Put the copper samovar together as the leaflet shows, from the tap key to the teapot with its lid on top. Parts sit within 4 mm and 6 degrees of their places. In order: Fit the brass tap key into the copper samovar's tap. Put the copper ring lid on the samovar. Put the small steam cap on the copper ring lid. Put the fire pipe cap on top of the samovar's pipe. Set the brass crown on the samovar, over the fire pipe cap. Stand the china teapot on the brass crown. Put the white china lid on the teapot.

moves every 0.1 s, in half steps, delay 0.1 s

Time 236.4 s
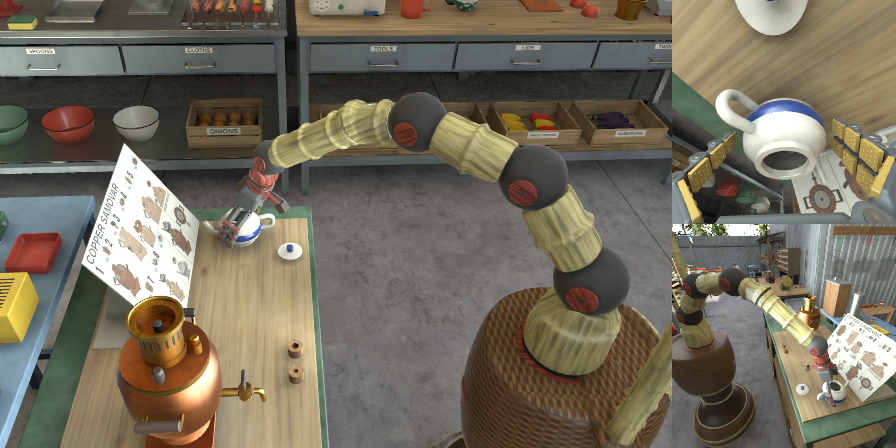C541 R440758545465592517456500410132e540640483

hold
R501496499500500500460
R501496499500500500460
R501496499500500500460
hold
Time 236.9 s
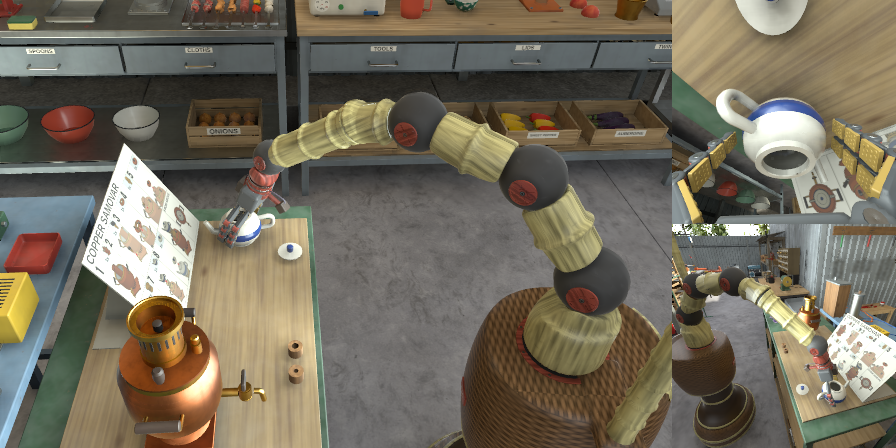C541 R440757545465592517456500410131e540640483

R503496497500500500460
R503496497500500500460
R503496497501500501460
R503496500501500501490
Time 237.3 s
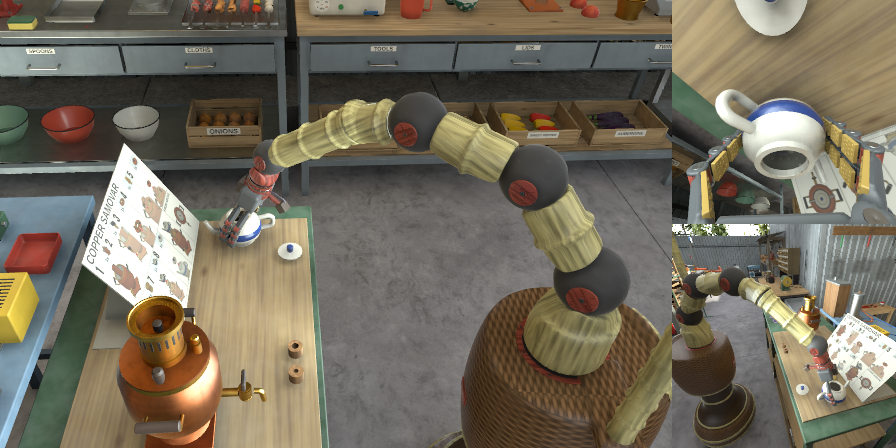C541 R440758545465592517456500410109e540640483

R503496500500500500490
R501496499500500500490
R501496499
hold
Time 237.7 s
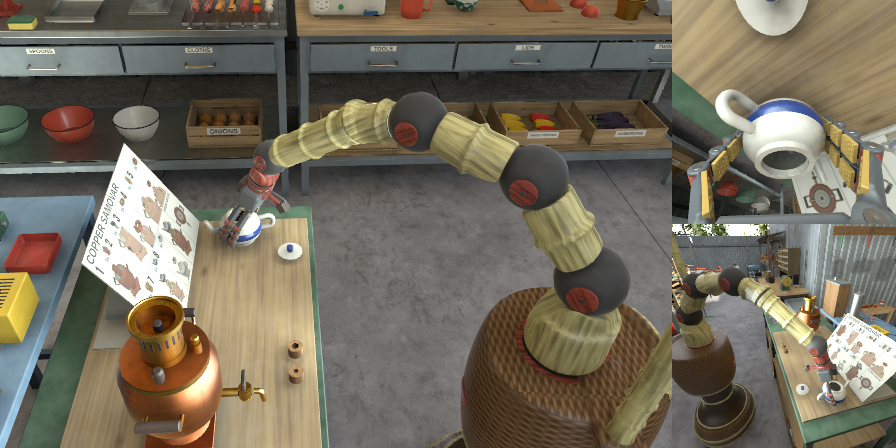C541 R440757545464592517456499410108e540640483

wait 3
R501476496501498499500
R500454494501496499500
R493422487500490500500
R492406476500484500500
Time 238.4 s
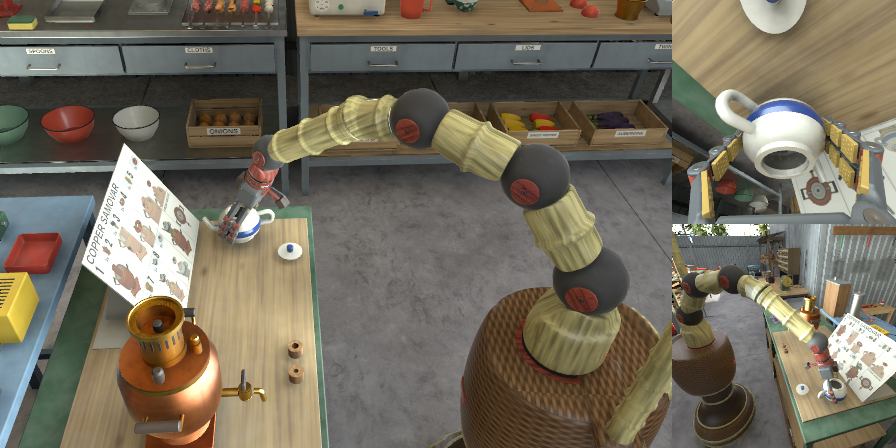C541 R439752545465592517458500409108e540637482

R486396462500480500500
R480394448500478500500
R474400437500476500500
R473408427499476501500
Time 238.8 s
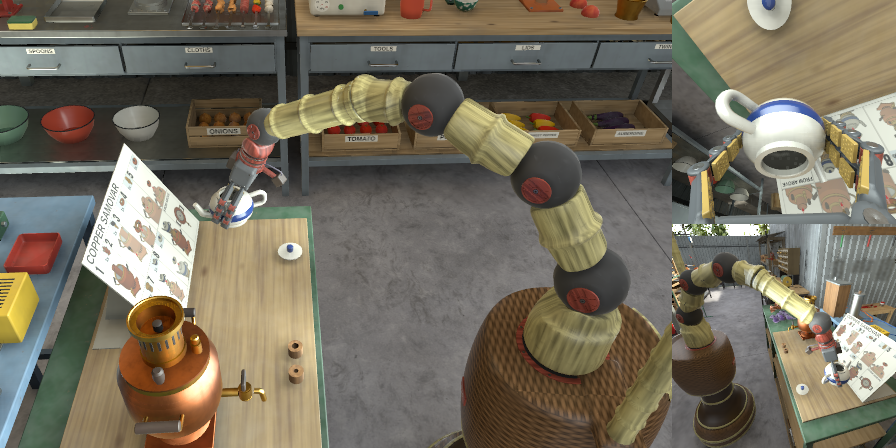C541 R436732536463592512472501404108e544628478

R473414421497474500500
R474416417500472500500
R477422411500472500500
R476424406499474501500
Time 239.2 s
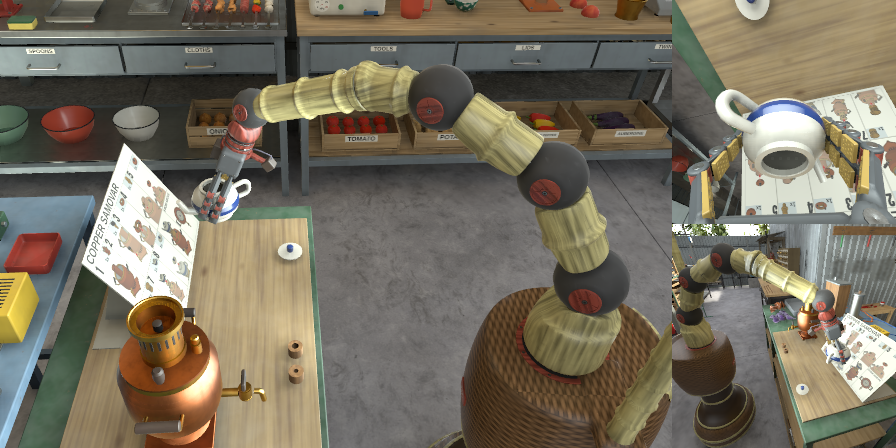C541 R430716520461592504490501400108e545620471

R478430404497472500500
R481432404500472500500
R482436403500472500500
R483436399499472501500
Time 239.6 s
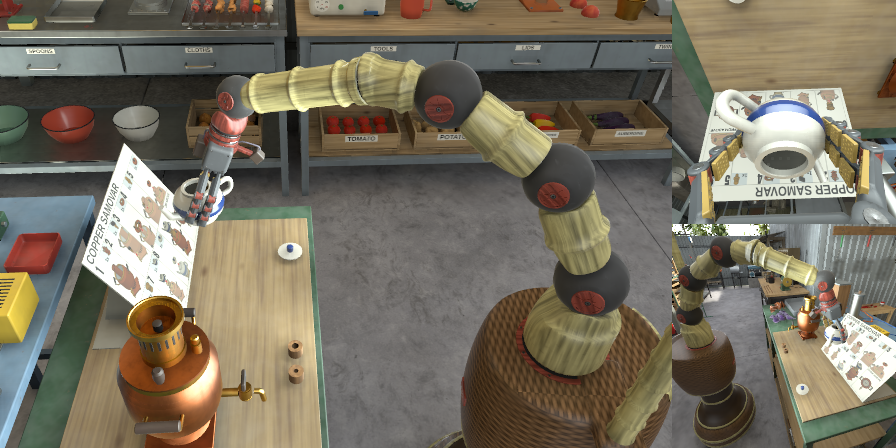C541 R425702501461592497510501400108e546615463

R488440397497470500500
R489442396499470499500
R490444397500472500500
R492446396499472501500
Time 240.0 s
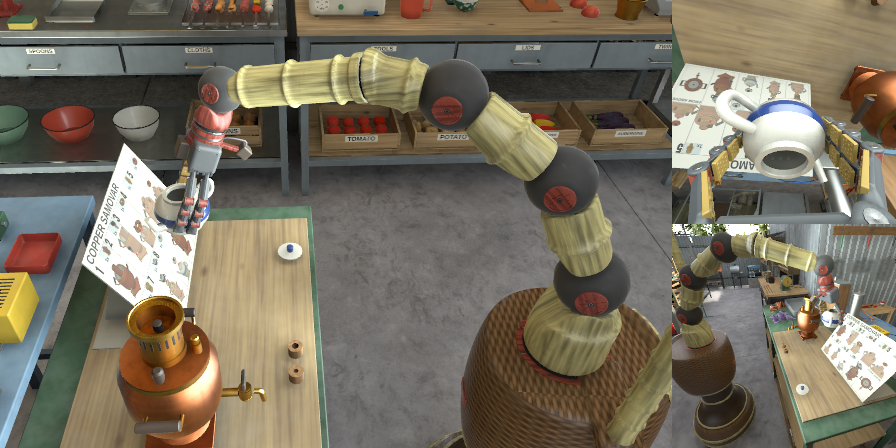C541 R422690480463592488531500405108e547611456

R496450394499472501500
R497450393497472500500
R500452392499472499500
R503454392500472500500
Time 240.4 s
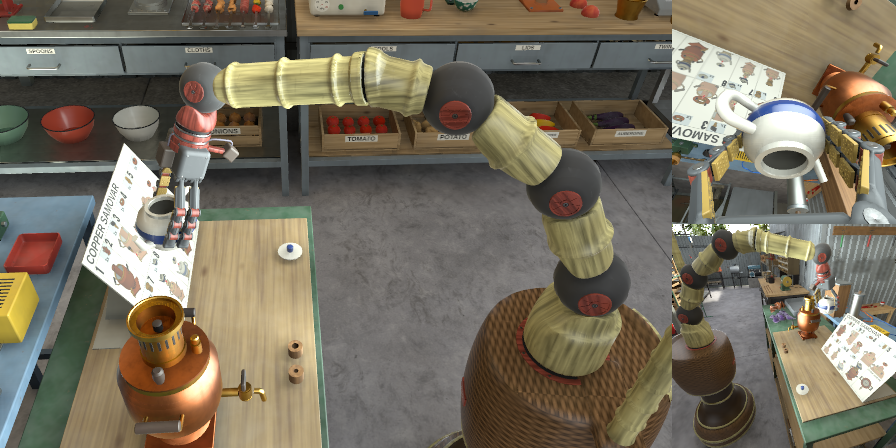C541 R421681458466592481549500413108e547608448

R506458392500474500500
R509460392499474501500
R513464391497474500500
R514468392497474500500
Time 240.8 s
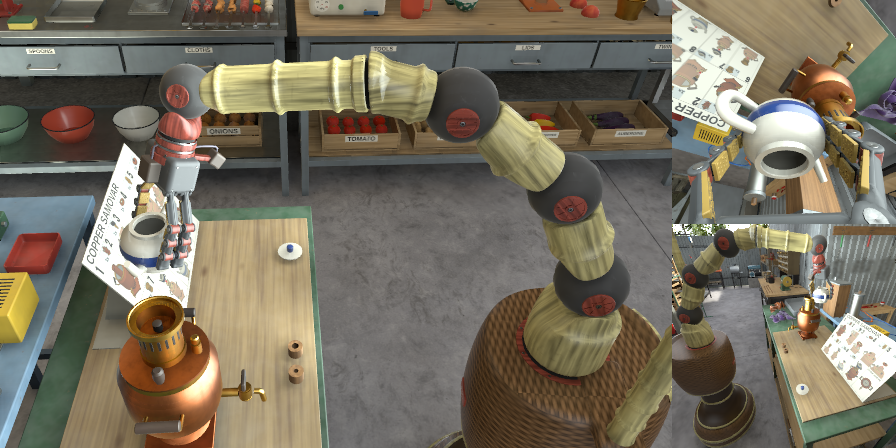C541 R421673435470592475565501424108e547607441

R517474398500476500500
R520480403500480500500
R521490417497484500500
R518500434497486500500
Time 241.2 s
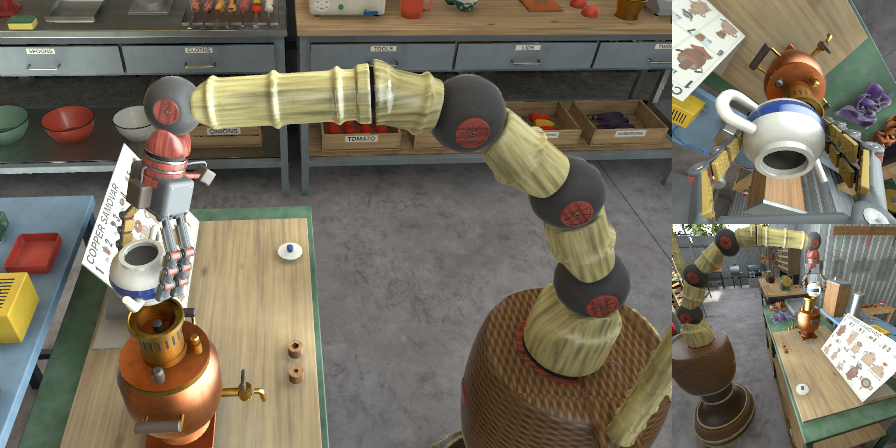C541 R424669413475592471576500435108e547606433

R515514461497490500500
R508520483500494500500
R506514497
hold
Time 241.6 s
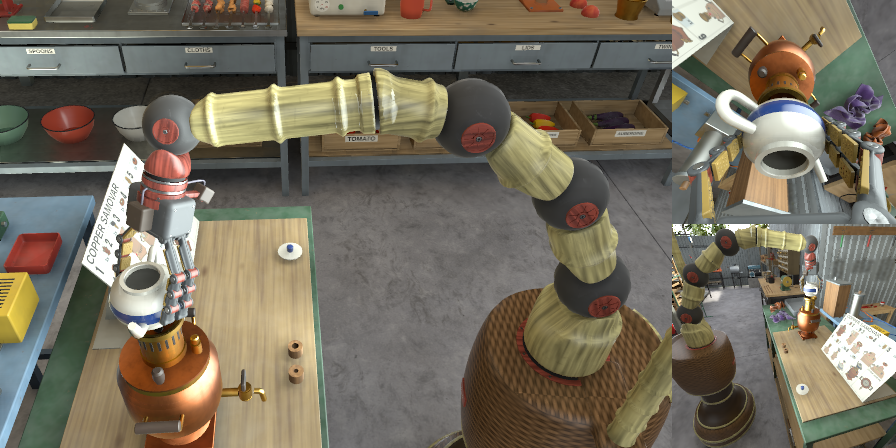C541 R426673405477592469580500440108e548605430

hold
hold
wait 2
R504494504
hold
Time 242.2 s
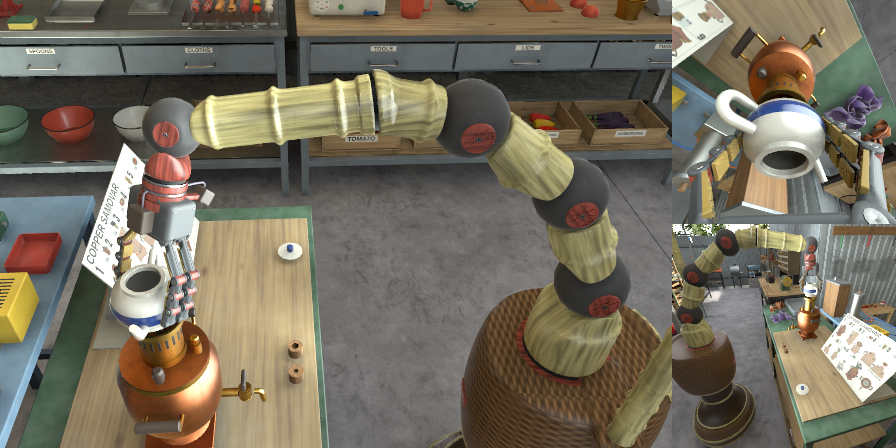C541 R426673405477592469580500440108e548606429

R504494504
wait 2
R503498503
R503502506499498501500
R504504507
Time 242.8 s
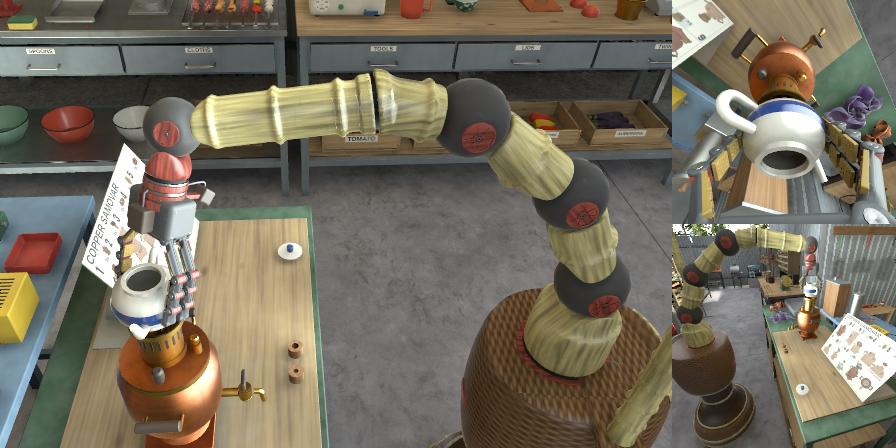C541 R426674405477592469580500440108e548605430

R504504507
R504504504
R503506503
R503506503
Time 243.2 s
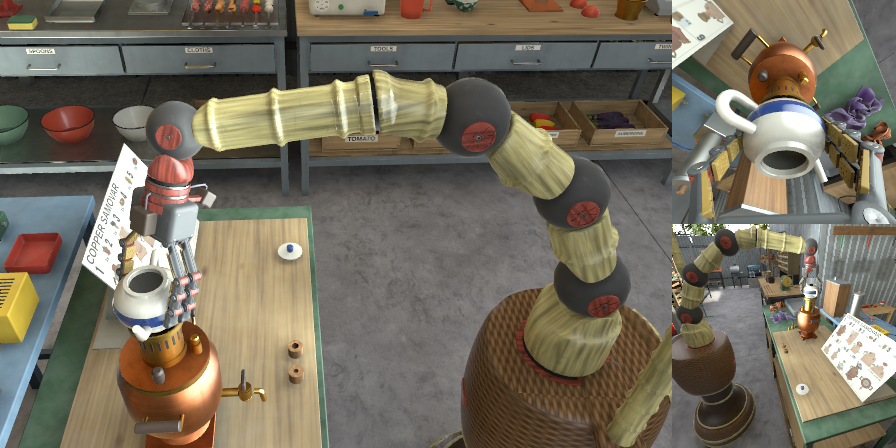C541 R427676406477592469581500441108e548606430

R503508503
R504508501
R504506501
R503506503
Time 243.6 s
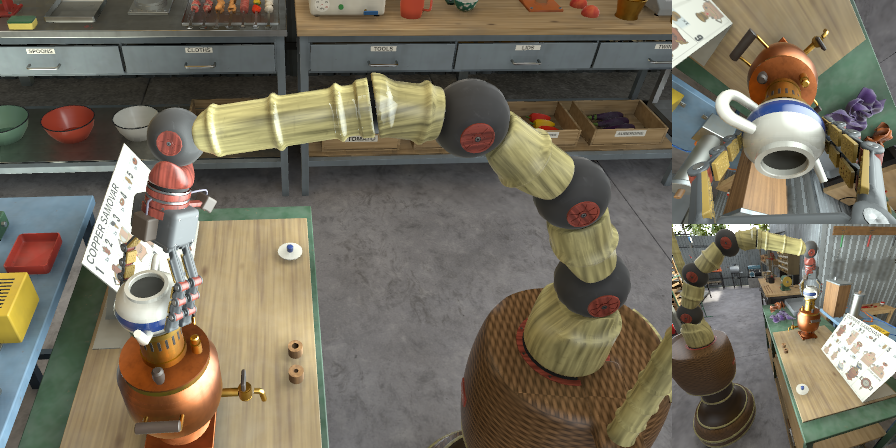C541 R427678406477592468581500441108e548606430

R503496503
hold
hold
hold
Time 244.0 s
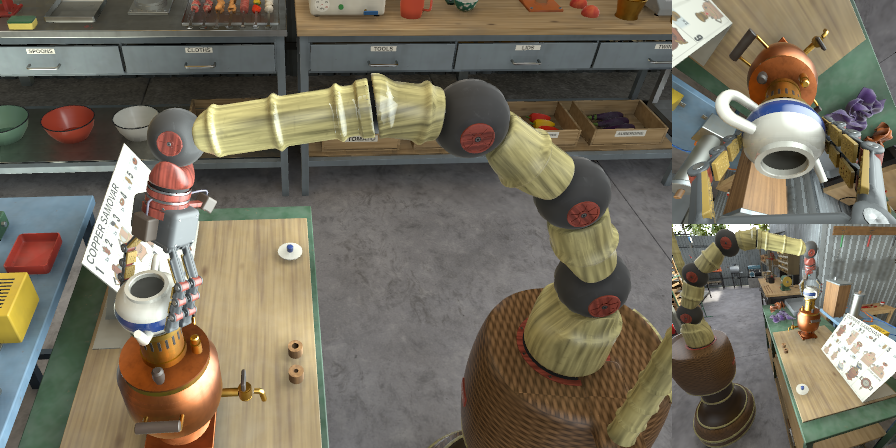C541 R427678406477592468581500441108e548606430

hold
hold
R504496501500500500523
hold
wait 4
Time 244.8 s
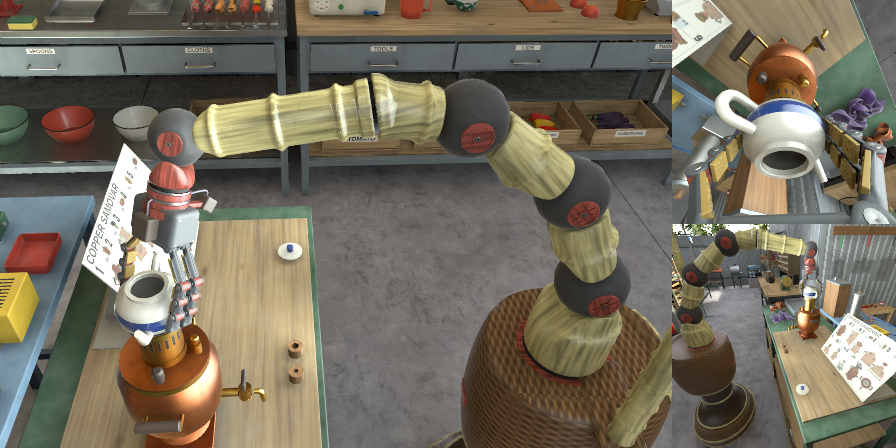C541 R427678406477592468581500441113e548606430

hold
hold
hold
hold
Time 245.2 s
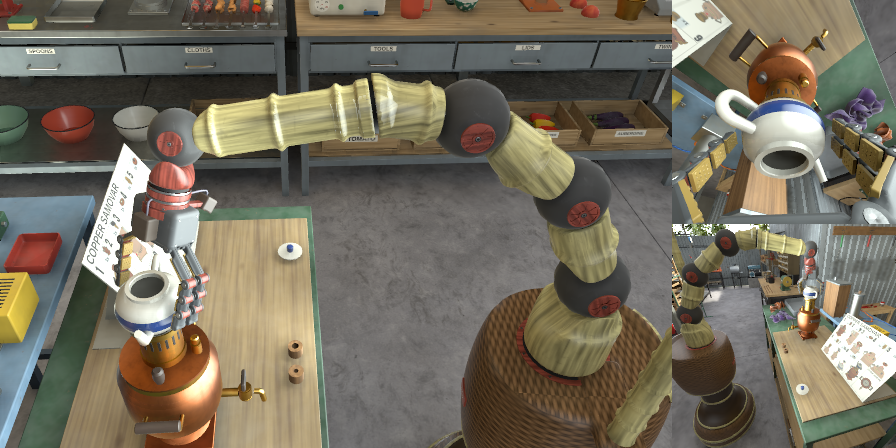C541 R427678406477592469581500441132e548606430

R507472510
R515446519
R521418528
R525412532
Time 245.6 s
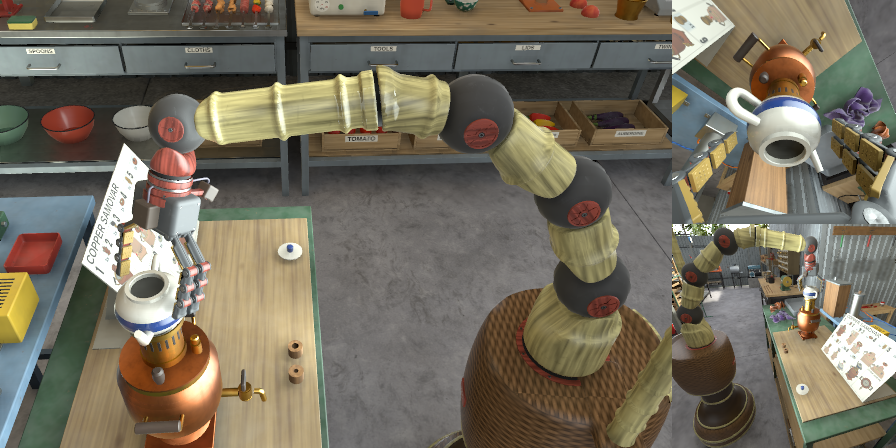C541 R428672408477592468581500441132e549604431

R523416531
R518430525
R510456515
hold
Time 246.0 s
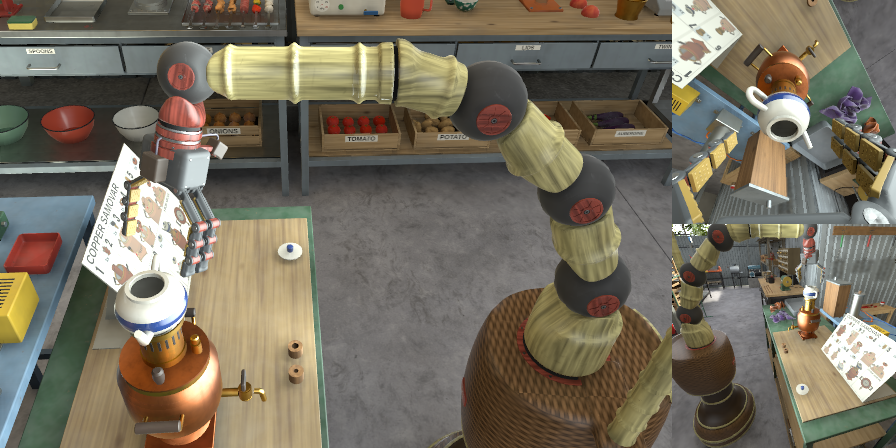C541 R432656414477592468581500441132e553601433

hold
hold
R513488521500504500460
R525484543500510500460
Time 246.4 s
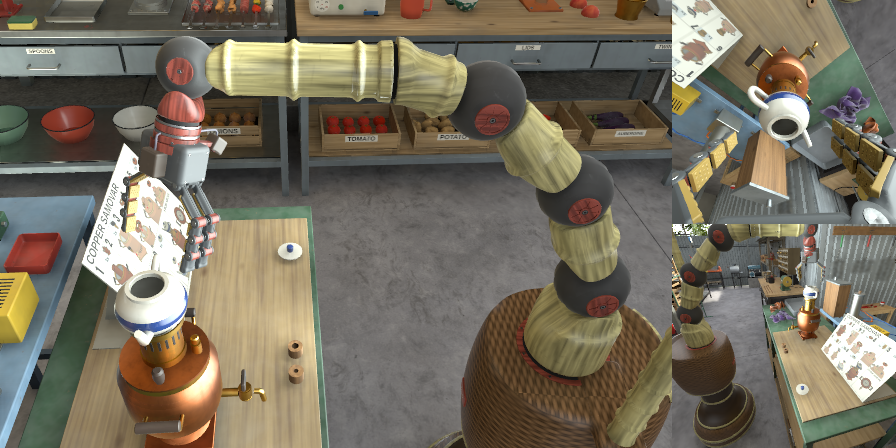C541 R432655414477592469581500441132e553601433

R536496567500516500460
R540520582501520499500
R540540591503524497460
R539550592503528497460
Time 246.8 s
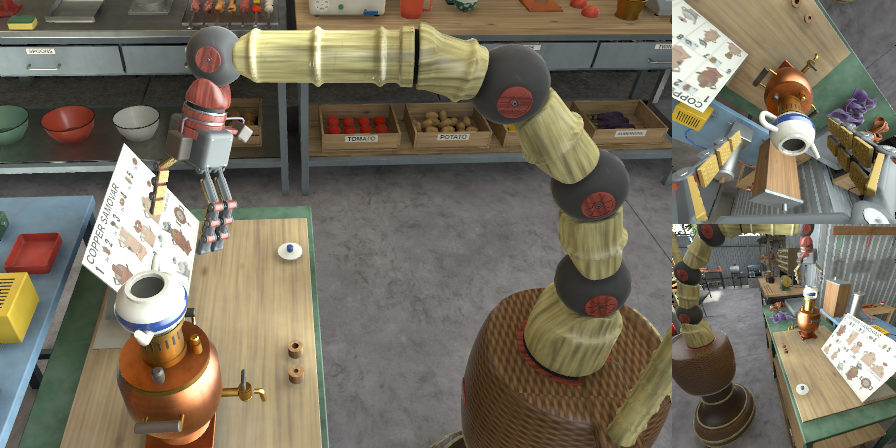C541 R439657428474592472573500431120e561596437

R538556591503528497460
R539556590503528497460
R539558590503528497460
R538560588503530497460
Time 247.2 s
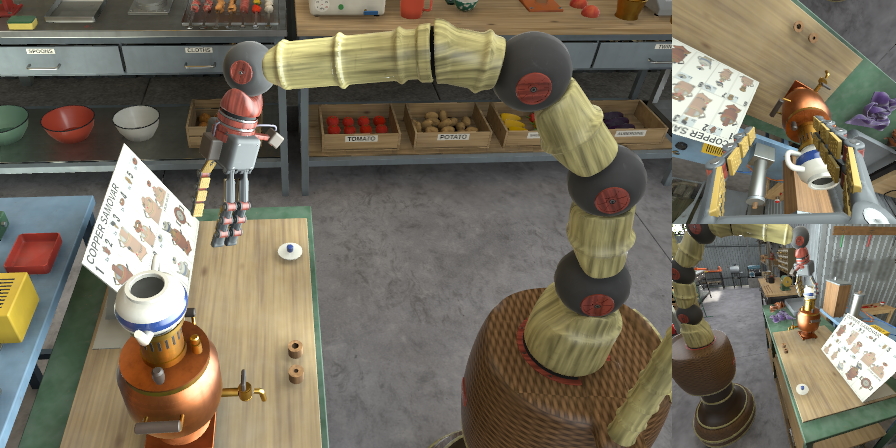C541 R447669447470593479557499418083e569593441

R536560587503530497460
R538562585504532496464
R536564584504532496500
R535566583503532497500
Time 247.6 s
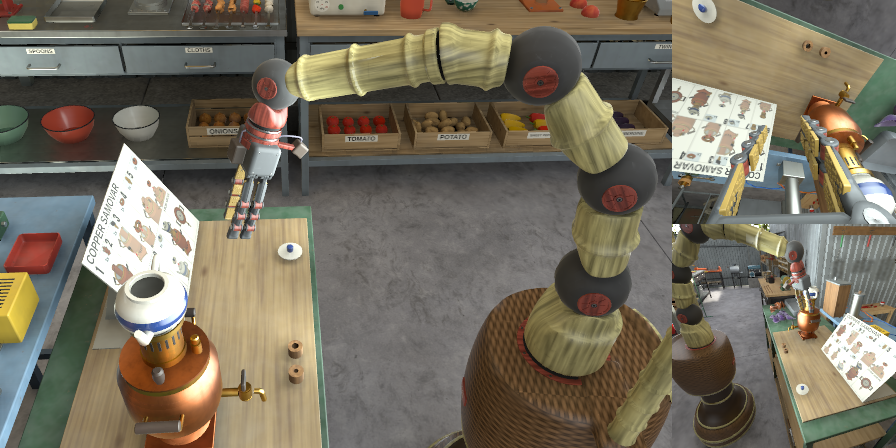C541 R454683465469594487538499407047e573593445

R535566583501530496500
R535566583501532496500
R535568583501532496500
R533570581503532497500
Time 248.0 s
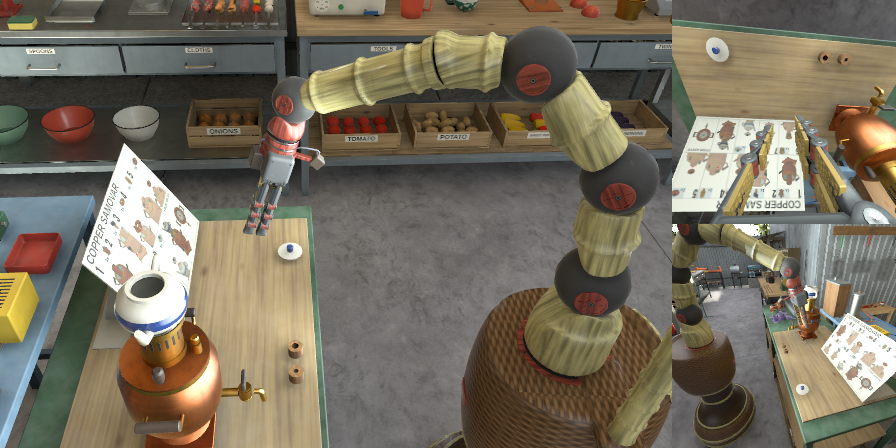C541 R461698482469595494516499401034e574595449

R535570580503530497500
R533570578501530496500
R532570577501530496500
R530574576501530496500
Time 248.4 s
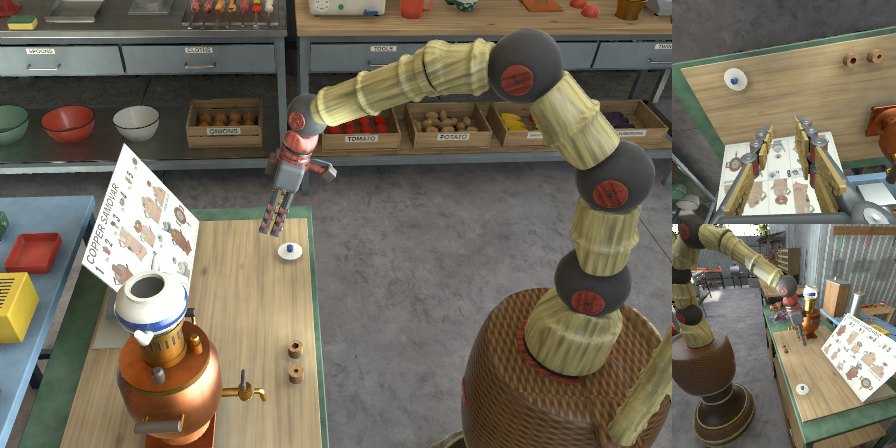C541 R467713499471596501494499400034e571598455

R530574576501530499500
R529574574501528499500
R526574571501526499500
R523572566501524499500
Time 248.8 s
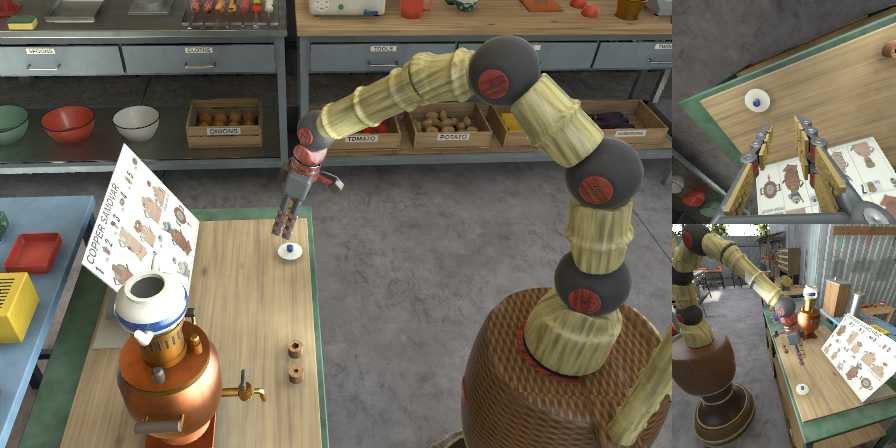C541 R473729515473596506473499404034e567604463

R520566555500522497500
R514558544501518499500
R508546530501514499500
R503536517501510499500
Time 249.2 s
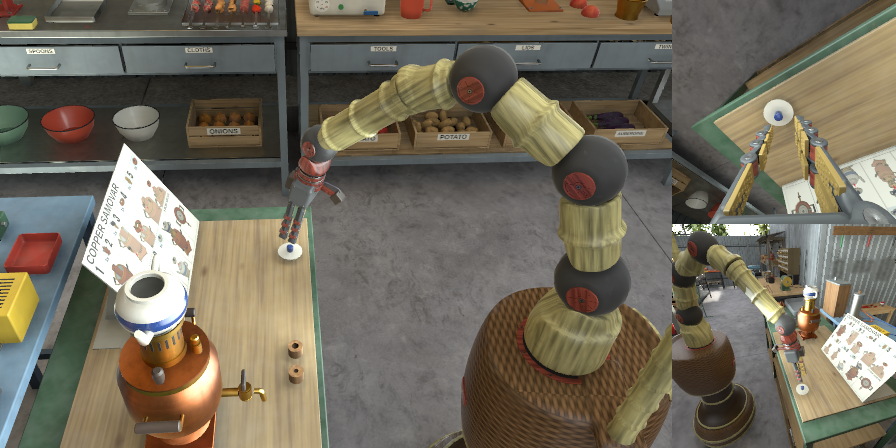C541 R476743527476597510460499408034e562612471

R502516507
R501502501
hold
hold
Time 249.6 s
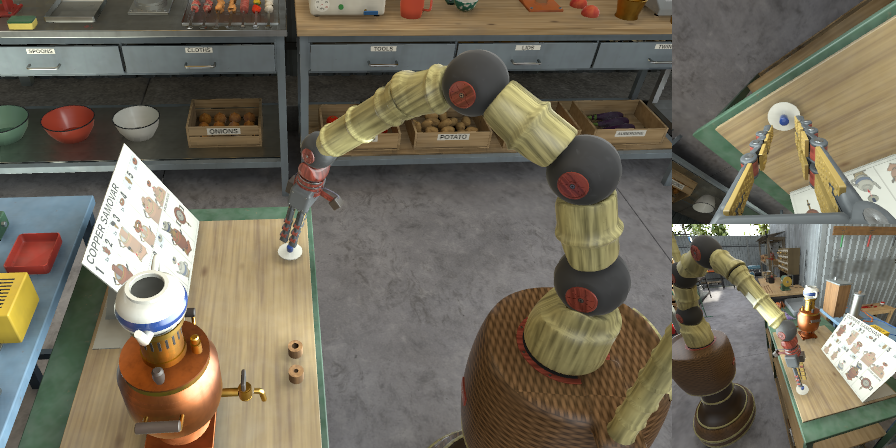C541 R476747529477597510457499410034e559615473

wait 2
R500496497
R500496494
R500496494
hold
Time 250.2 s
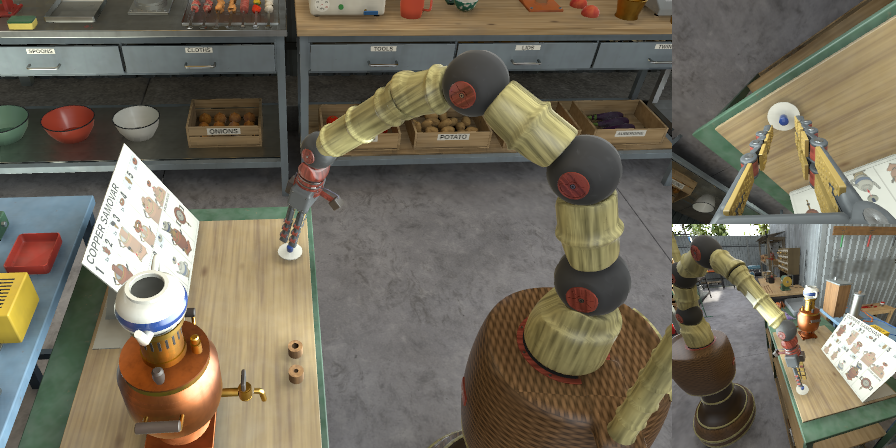C541 R476747528477597511457499410034e559615473

hold
R501512501
R501528501501502501500
R499538501
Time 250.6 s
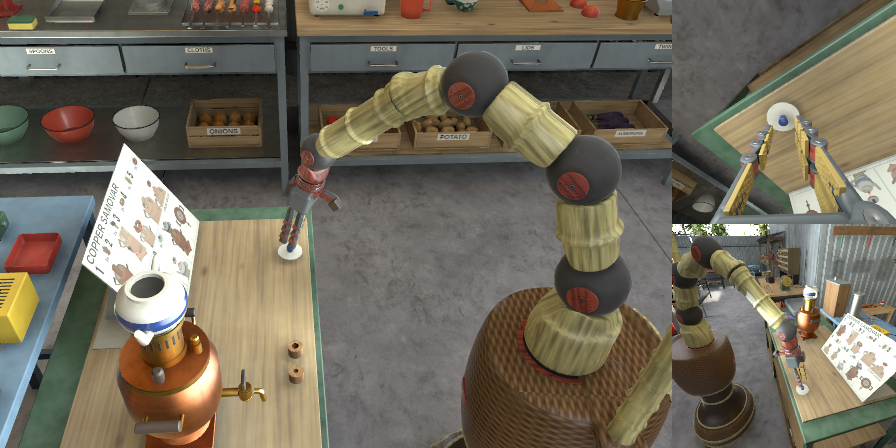C541 R476749529477597511457500410034e559615474

R496532502
R496524502
R499518501
R500508500
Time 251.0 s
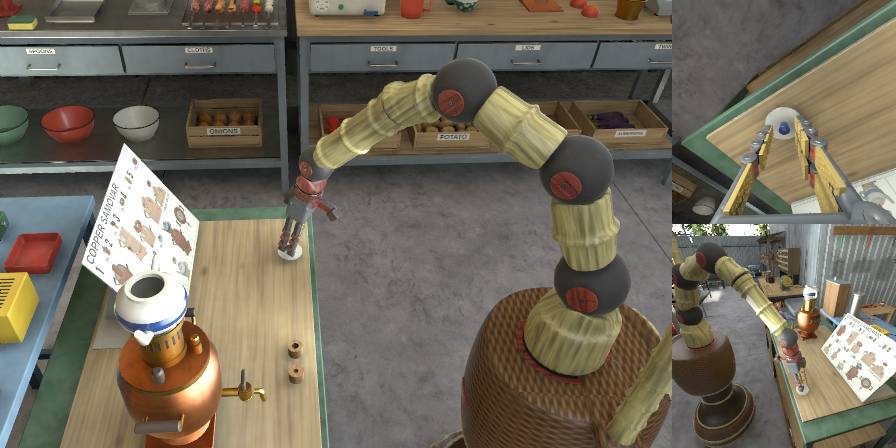C541 R475756529477597511456500410034e556619476

hold
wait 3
R501496499500500500466
hold
hold
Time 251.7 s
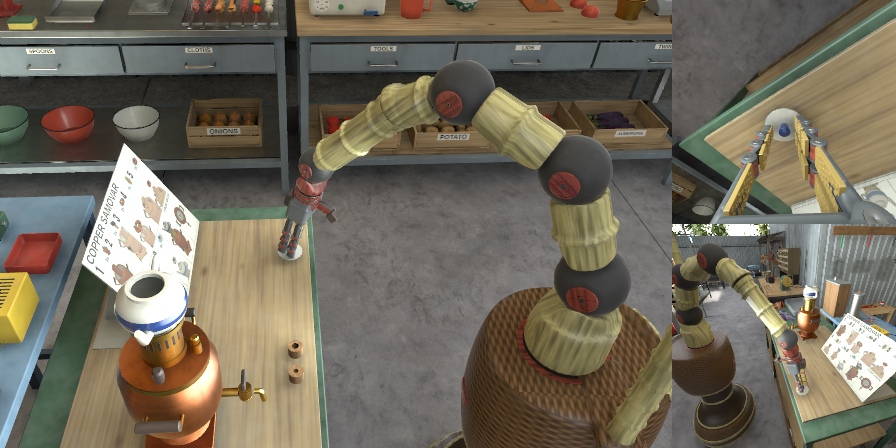C541 R475757529476597511456500410034e555620476

hold
hold
hold
hold
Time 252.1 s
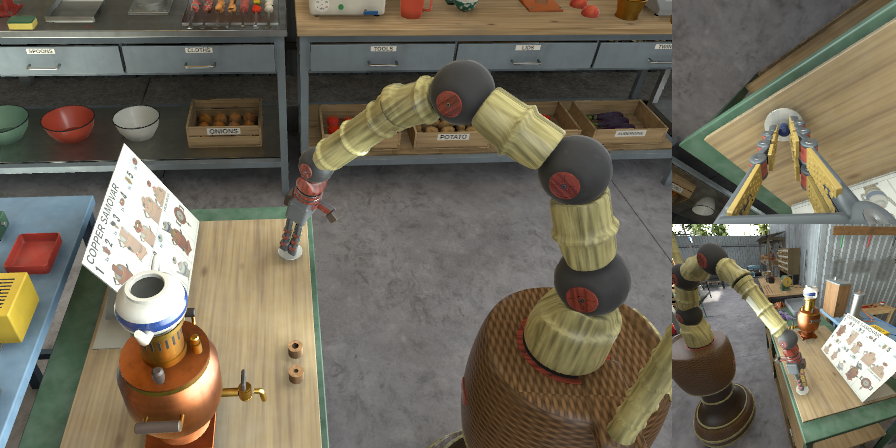C541 R475757529476597511456500410017e555620476

hold
hold
hold
hold
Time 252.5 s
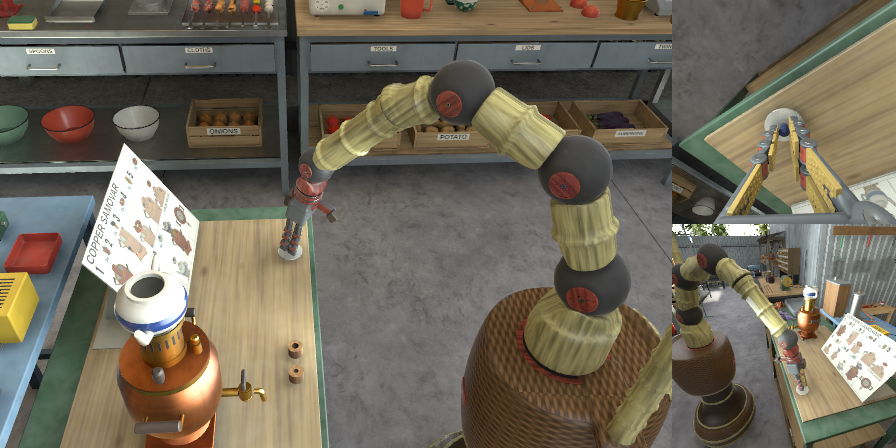C541 R475757529476597511456500410016e555620476

hold
R501478496
R500458492
R494432480501498499500
R491420463501494499500
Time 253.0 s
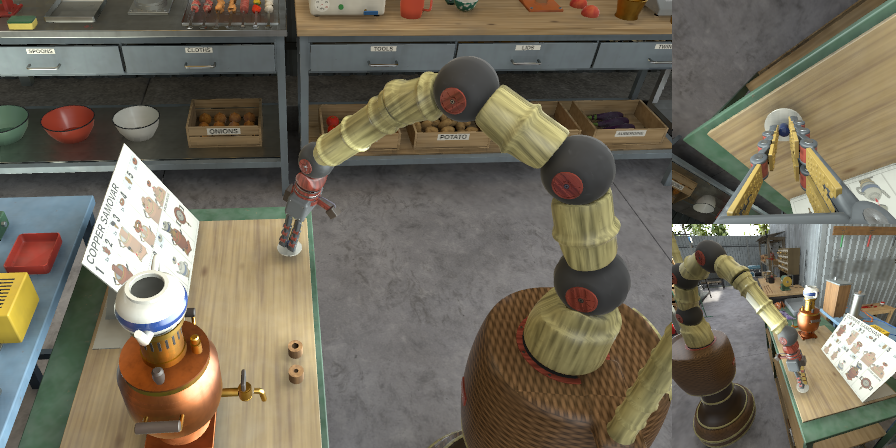C541 R474752529476596511456500410016e556618475

R483410451500492500500
R479408441500492500500
R477410434499492499500
R476412430499492499500
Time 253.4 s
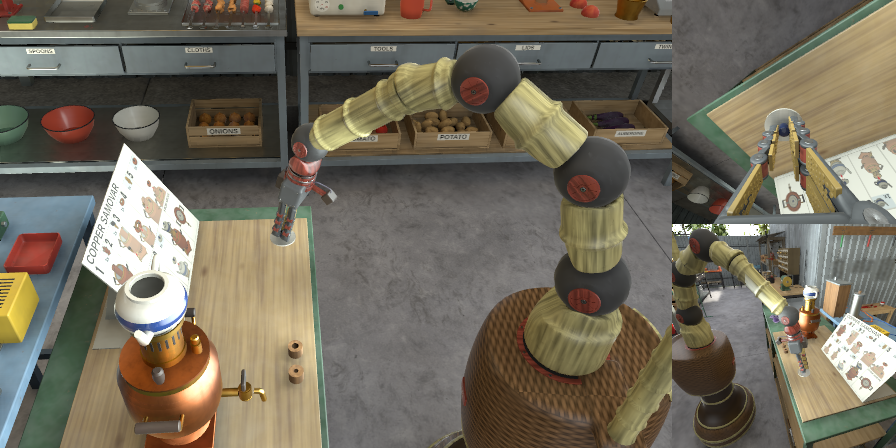C541 R471734518476596511461501408016e561609467

R474412429500490500500
R474416429500490500500
R474416429499490501500
R473418427497490500500
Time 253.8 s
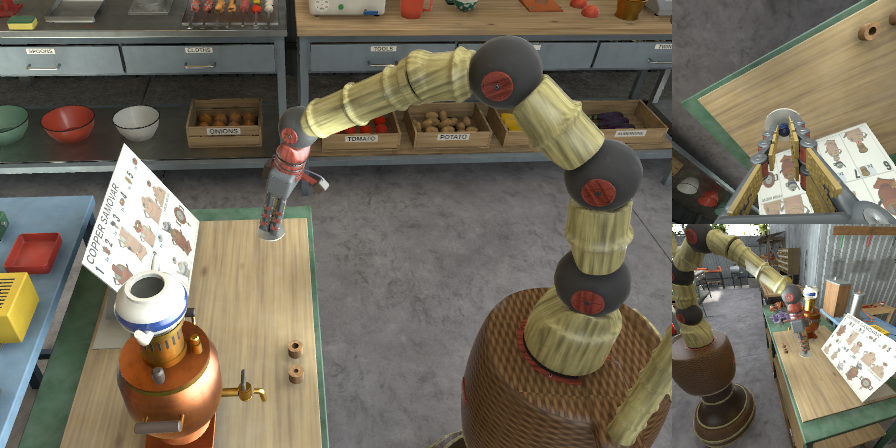C541 R465717504476596510467501406016e565602458

R473418424497490500500
R471420423500490500500
R471420423500490500500
R471420423500490500500
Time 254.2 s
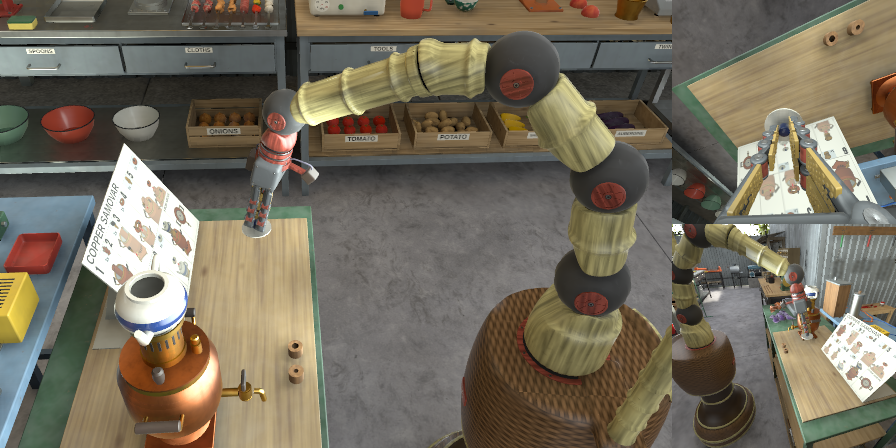C541 R459701488475596508474501404016e569597450

R473424424499490501500
R471424423499490501500
R473426421497488500500
R471424420499488499500
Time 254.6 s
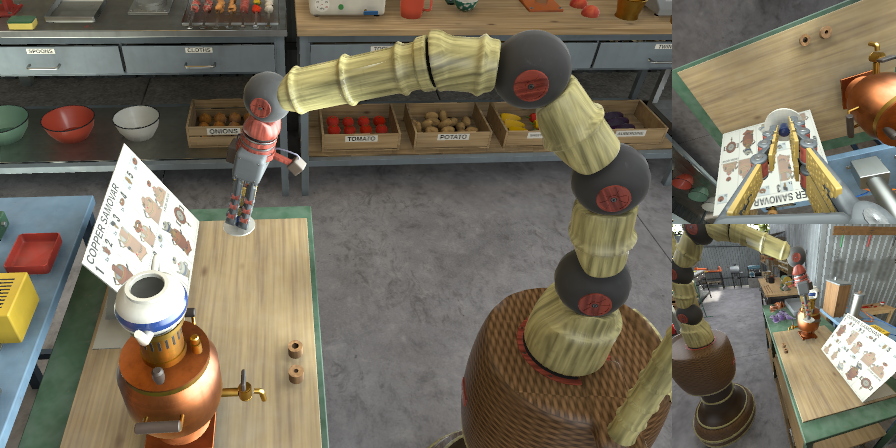C541 R453685472474596506481501402016e570594444

R471428420500490500500
R471428420500490500500
R472430419499490501500
R471430420499490501500
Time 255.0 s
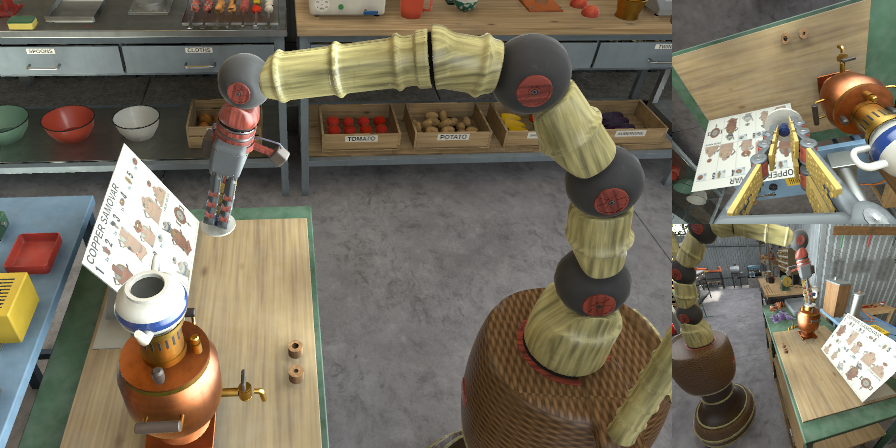C541 R446671455475597504489501401016e568593439

R471432417499490501500
R470436416497490500500
R468440415499490499500
R468440415500490500500
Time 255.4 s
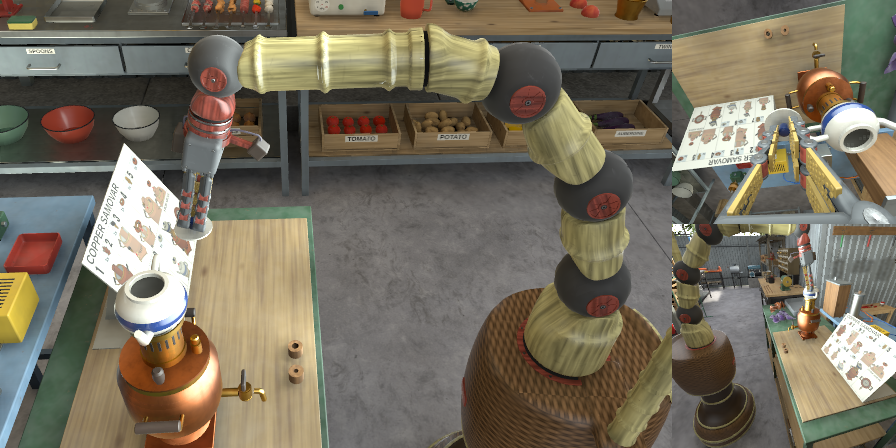C541 R439657437474597502495501400016e563594434

R468446412499492501500
R468454409499492501500
R468470412499492501500
R470490416499492501500
